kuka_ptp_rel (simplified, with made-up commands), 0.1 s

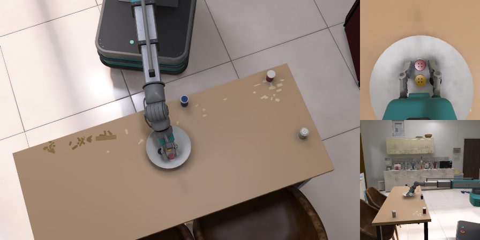R joints -15 140 135 13 -49 161, 895 258 768, 59 33 -74, 49 -87 0, 33. Torso joints 412. Camera 1360 360 2656, -31 -4 -95, -13 99 -1

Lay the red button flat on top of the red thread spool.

PTP_REL {A1 -0.02, A2 0.2, A3 0.2, A4 -0.08, A5 -0.11, A6 0.03}
GRIP(21.4)
